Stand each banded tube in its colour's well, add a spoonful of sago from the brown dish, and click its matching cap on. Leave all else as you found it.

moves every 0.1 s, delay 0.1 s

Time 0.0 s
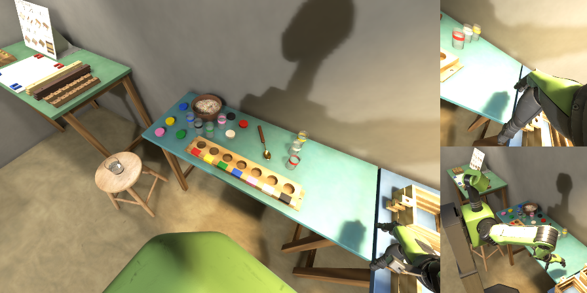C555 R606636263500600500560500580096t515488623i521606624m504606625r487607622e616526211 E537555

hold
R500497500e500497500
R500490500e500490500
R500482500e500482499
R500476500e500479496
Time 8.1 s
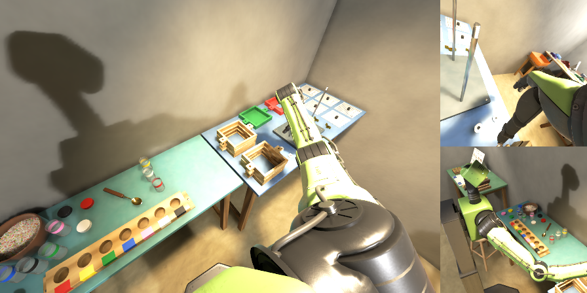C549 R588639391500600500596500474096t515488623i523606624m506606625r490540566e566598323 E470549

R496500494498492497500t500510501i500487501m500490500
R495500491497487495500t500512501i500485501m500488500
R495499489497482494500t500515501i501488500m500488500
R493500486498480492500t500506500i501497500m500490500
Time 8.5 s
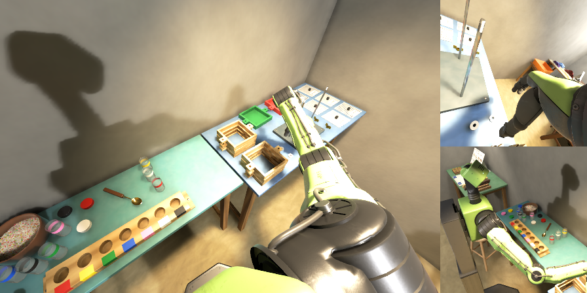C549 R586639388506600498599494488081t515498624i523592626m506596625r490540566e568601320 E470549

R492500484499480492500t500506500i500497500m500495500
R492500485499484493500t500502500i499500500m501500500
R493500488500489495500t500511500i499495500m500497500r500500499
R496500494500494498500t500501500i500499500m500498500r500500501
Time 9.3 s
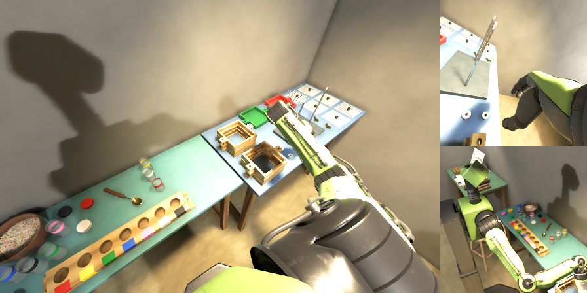C549 R583639381518598500597482517061t515510625i524586626m506586625r490540566e578606308 E470549

B500500506
B500500515
B500500528
R499500501 B500500539
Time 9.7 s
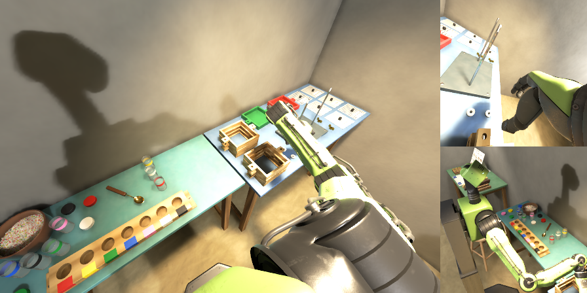C549 R583639381518598500597482517066t515506624i524587626m506587625r490540566e578606308 E470549

B500500549
B500500557
R499499500 B500500565
B500500572
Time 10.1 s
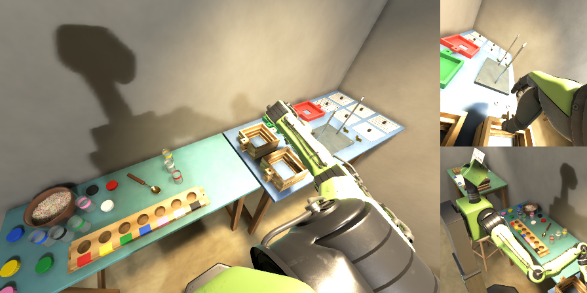C549 R583639381518598500597482517066t515506624i524587626m506587625r490540566e580606306 E470549

B500500576
R499500500 B500500580
R499500500500500500500 B500500582
B500500582
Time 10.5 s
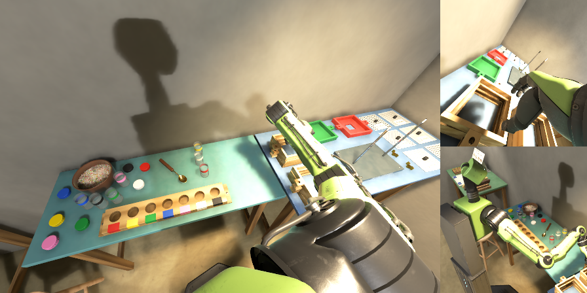C549 R583639381518598500597482517066t515506624i524587626m506587625r490540566e580606306 E470549

B500500580
B500500576
B500500571
B500500565
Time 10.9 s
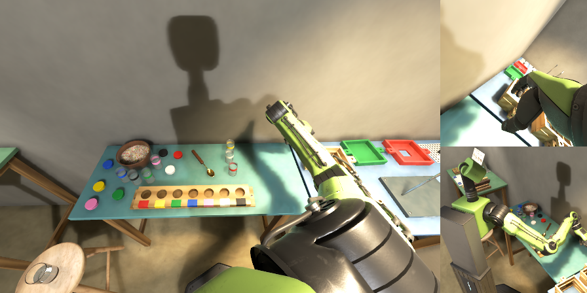C549 R583639381518598500597482517066t515506624i524587626m506587625r490540566e580606306 E470549

B500500557
B500500548
R500500499 B500500538
R501500499 B500500527
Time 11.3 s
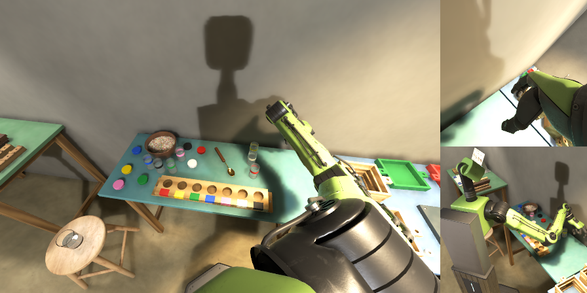C549 R583639381518598500597482517066t515506624i524587626m506587625r490540566e578606308 E470549

B500500516
R501500500500500500500 B498500508
R501500500 B491500515
B480500532
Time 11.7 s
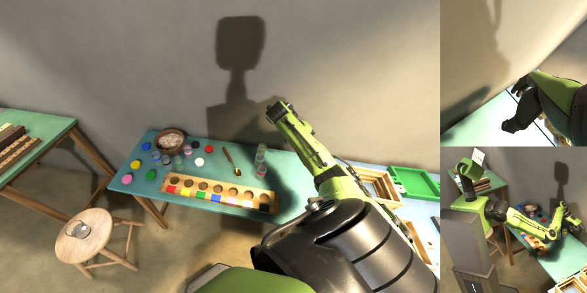C549 R583639381518598500597482517066t515506624i524587626m506587625r490540566e578606308 E470549

R499498499 B470499549
B464498560
B463498562
B467498554
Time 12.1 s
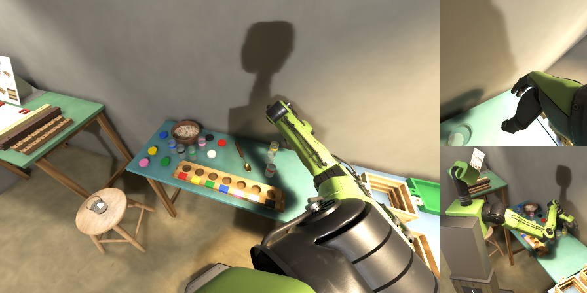C549 R583639381518598500597482517066t515506624i524587626m506587625r490540566e579606309 E470549

B475499540
R500501501 B486500522
hold
R500501501
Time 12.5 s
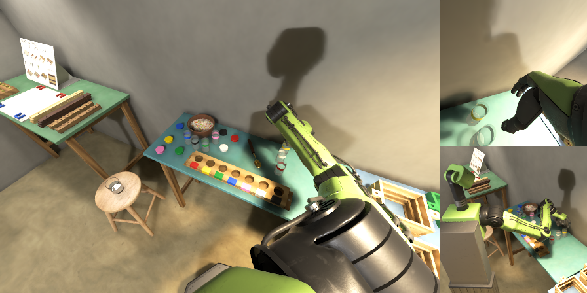C549 R583639381518598500597482517066t515506624i524587626m506587625r490540566e577606309 E470549

hold
hold
hold
hold
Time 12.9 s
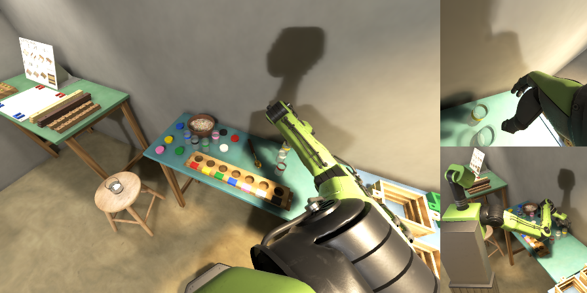C549 R583639381518598500597482517066t515506624i524587626m506587625r490540566e578606308 E470549

hold
R500500501
R499500505500504502500
R499500511500508505500
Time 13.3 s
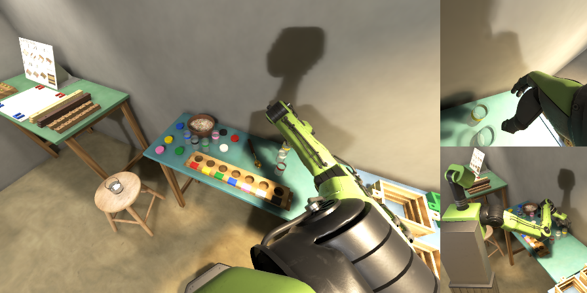C549 R583639381518598500597482517066t515506624i524587626m506587625r490540566e578606308 E470549

R498500517501513508500
R498501520502516510500
R499507519502516509500
R499514515502512508500
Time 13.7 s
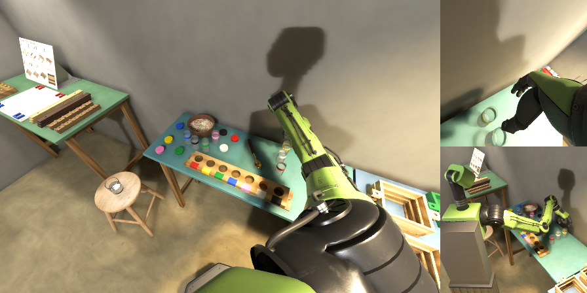C549 R582640388506600499600494497066t515506624i524587626m506587625r490540566e570604316 E470549

R499519509
R499521503501500502500
R500515500500498500500
hold
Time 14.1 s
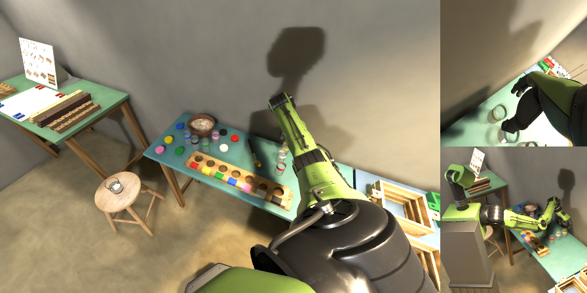C549 R582648391500600499600500490066t515506624i524587626m506587625r490540566e564603320 E470549

hold
R499500500
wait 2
R501508502500495500500t500504500i500497500m500496500
R501517504500490500500t500505500i500496500m500495500
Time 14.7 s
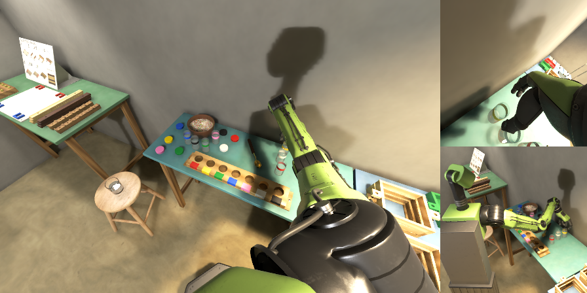C549 R582648391500600500600500491066t515506624i524587626m506587625r490540566e564604320 E470549

R501526503500488500500t500505500i500496500m500495500
R500531502500488500500t500505500i500496500m500495500
R499530501501489500500t500504500i500495500m500495500
R500523500501491500500t500504500i500495500m500495500
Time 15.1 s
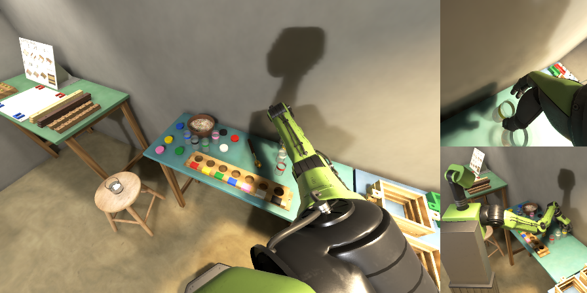C549 R582658393500600499600500507056t515512624i524583626m506582625r490540566e564607317 E470549

R500513500500494500500t500504500i500495500m500495500
R499504500500498500500t500504500i500495500m500495500
R499500501t500504500i500494500m500495500
Rt500504500i500494500m500495500
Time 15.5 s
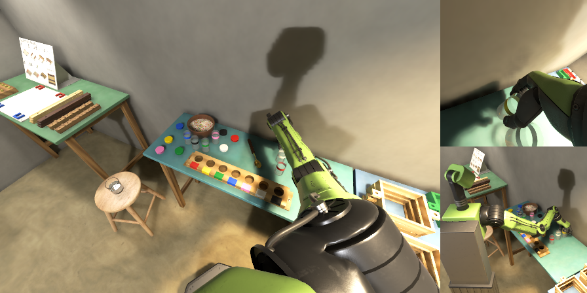C549 R582665393500600500599500516045t515516624i524577626m506575625r490540566e564609315 E470549

Rt500504500i500494500m500495500
Rt500504500i500494500m500495500
Rt499500500i500494500m500499500
Rt500504499i499498499m500498499r500500499
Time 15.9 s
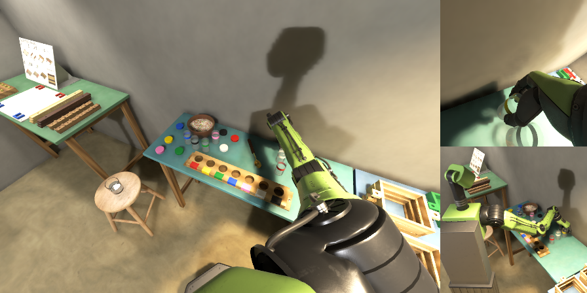C549 R582665393500600500599500515036t515519625i524570626m506570626r490540566e564609315 E470549

Rt501512498i499496499m500495498r500500497
Rt502520496i499493498m500492497
R500498500500501500500t502520496i499491498m500491497r500500497
R500489499500505500500t502520496i499490498m499490497r500500497
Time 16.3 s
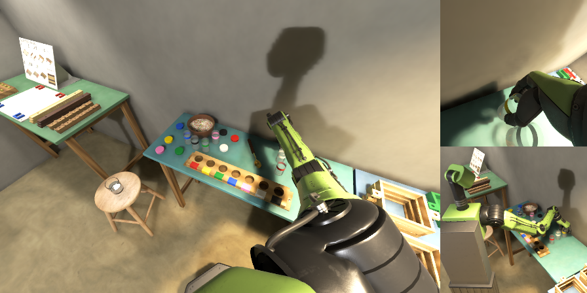C549 R582665393500600500599500515033t515521624i524569626m507569625r490540564e564609315 E470549

R500478499500509500500r500500497
R498464499500512500500i499490497r500500497
R494454498500513500500m500490497r500501497
R483454496500506500500
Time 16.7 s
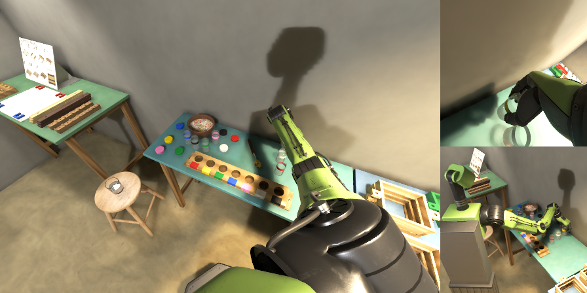C549 R581654393500600500600500501033t515521625i524568626m506569625r490540560e564605318 E470549

R471464492500496500500t501520495r500501497
R462479490499485500500
R458491490499477500500
R458498490499474500500t502520495r500501499
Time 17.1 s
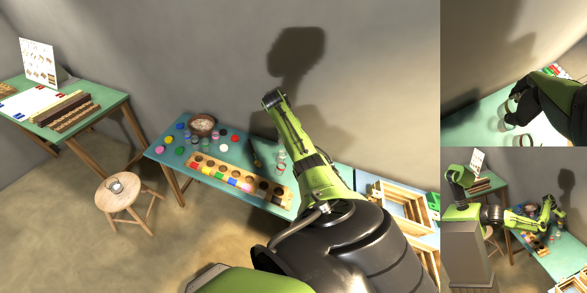C549 R569640390500600500599500512033t515521625i524568625m506569625r490542557e565608316 E470549

R461500491500474500500
R461500493500474500500
R462500493500474500500
R461500493500474500500
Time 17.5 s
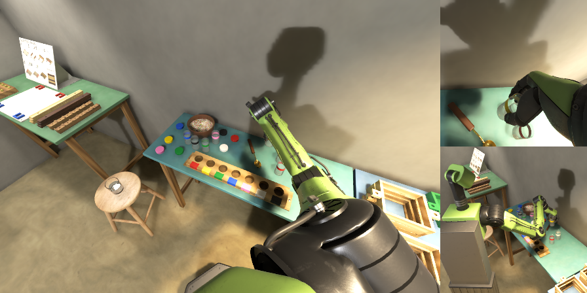C549 R555640386500600500590500544033t515521625i524568625m506569625r490543556e564613311 E470549

R460501492500474500500
R458500492499474500500
R457500491499474500500
R456500491500474500500
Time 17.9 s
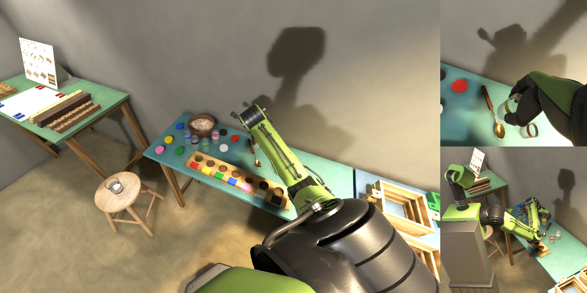C549 R538640383500600500566500575033t515521625i524568625m506569625r490543556e561618306 E470549

R454501490500474500500
R452501489500474500500
R451501489500474501500
R448501489500474501500
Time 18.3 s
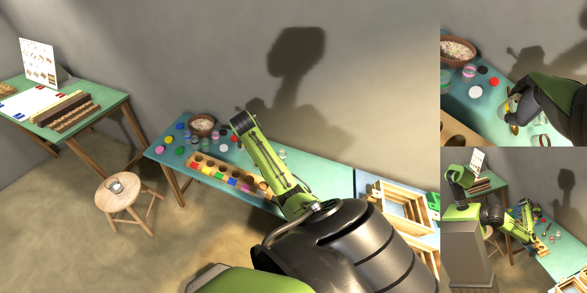C549 R520640378500600500533500594033t515521625i524568625m506569625r490543556e552624302 E470549

R447502488500474500500
R447503488500475500500
R451505488500477500500
R460510491500482501500
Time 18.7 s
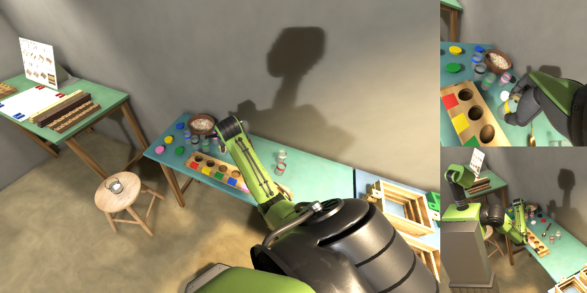C549 R499641374501600500496500600033t515521625i524568625m506569625r490543556e538629298 E470549

R473514493500488501500
R486519496500494501500
R495520498500497500500
R499514499500499500500
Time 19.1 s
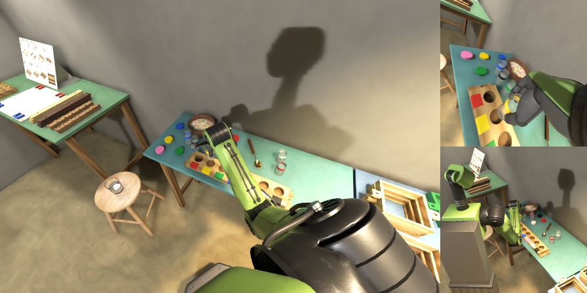C549 R487646371500600500477500597033t515521625i524568625m506569625r490543556e530632294 E470549

R499506500
hold
hold
hold
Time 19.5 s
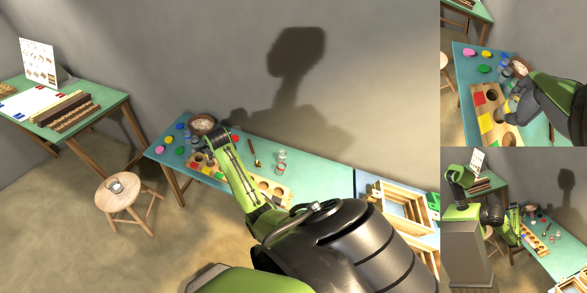C549 R486650371500600500476500597033t515521625i524568625m506569625r490543556e530632292 E470549

R500506499500498499500
R500512499501497498500
R500515499501497498500
R500515500501497499500
R499516500
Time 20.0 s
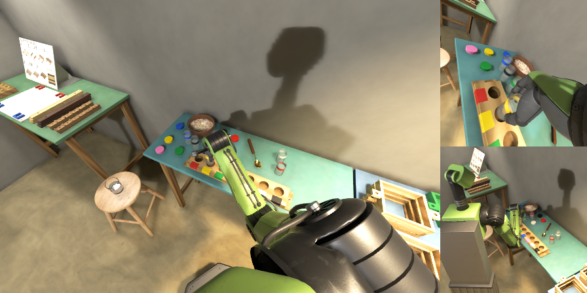C549 R486655371502600501472500596033t515521625i524568625m506569625r490543556e531633290 E470549

R500516499500499500500
R500514499500499500500
R500512500
R500508500
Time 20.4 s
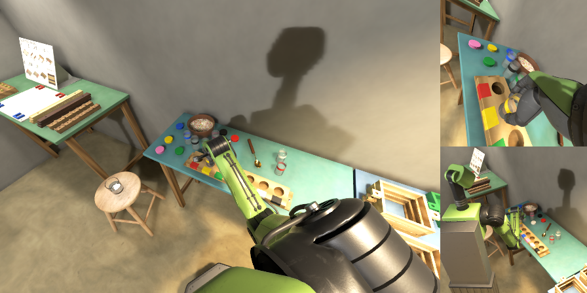C549 R486661370502600501470500595033t515521625i524568625m506569625r490543556e531634288 E470549

R500504500
hold
hold
Rt502510498i499495499m500495498
R499500500t500500501i500499500m500499500
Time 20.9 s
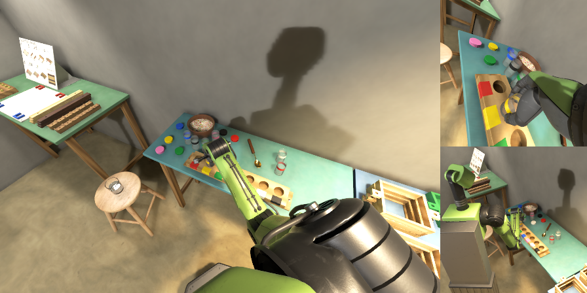C549 R486663371502600501470500595033t515521624i524568625m506569625r490543556e531634288 E470549

R500499500t500499500i500502500m500502500
R500497500t500498500i500503500m500503500
R500490499t500497499i500504500m500504500
R500480500500501500500t500493500i500509500m500508500r500499502
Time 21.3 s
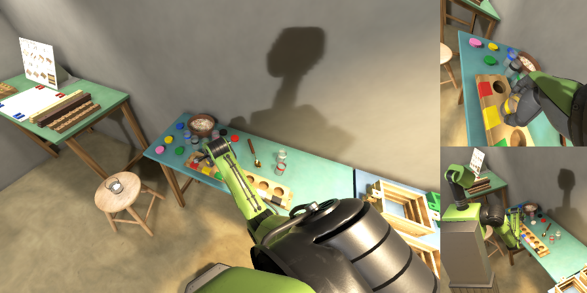C549 R486662370502600501470500595038t515518625i524571625m506572625r490543556e531634288 E470549

R500472500t500486500i500516500m500515500r500499505
R500469502500502500500t500490500r500498506
R498475509500502500500r500498506
R495484518500502500500r500499505
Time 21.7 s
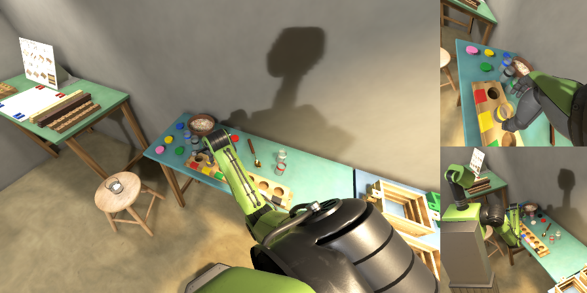C549 R486651371502600501472500596064t515507625i524586625m506586626r490541561e530633291 E470549

R491493531499503500500i499501500
R489498541499503501500
R488500546500503501500r500500501
R489501545500503501500
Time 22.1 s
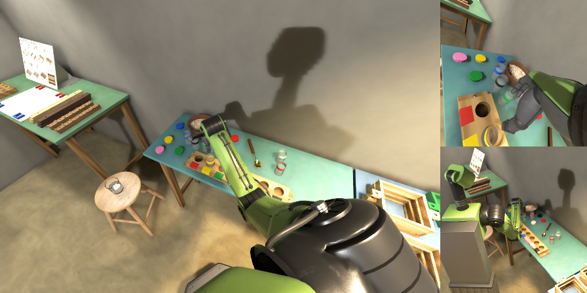C549 R482648385501600500476501597066t515506624i524587625m506587625r490540565e525627301 E470549

R491503535
R494504522501501501500
R498504511
R500501504
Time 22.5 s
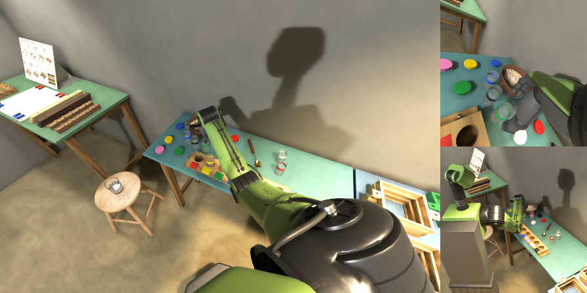C549 R479649398500600499478501598066t515506624i523587625m506587625r490540566e519619312 E470549

hold
R500500500
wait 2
R500508500t500505500i500495500m500495500
R501518500
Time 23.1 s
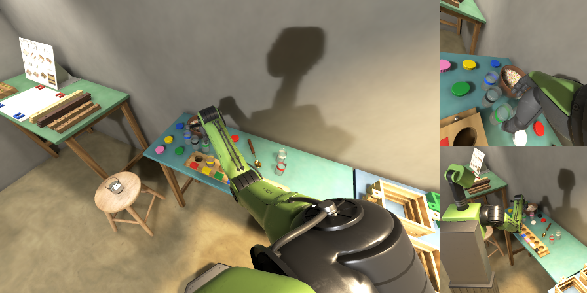C549 R479650398500600500478500598066t515506624i523587625m506587625r490540566e519619312 E470549

R501526500500499500500t500505500m500495500
R500529500t500504500i500495500m500495500
R500526500500499500500t500504500i500495500m500495500
R500521500t500504500i500495500m500495500
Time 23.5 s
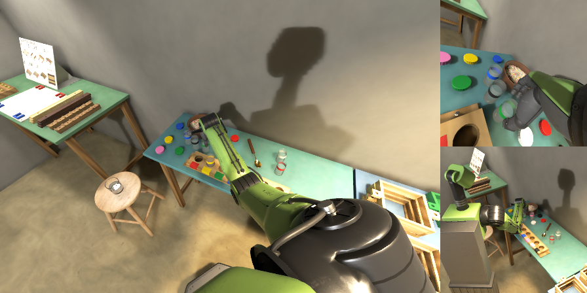C549 R479659398500600500477500597055t515511624i523582625m506581626r490540566e519620310 E470549

R500511500t500504500i500495500m500495500
Rt500504500i500495500m500495500
R500500500t500504500i500495500m500495500
Rt500504500i500495500m500494500
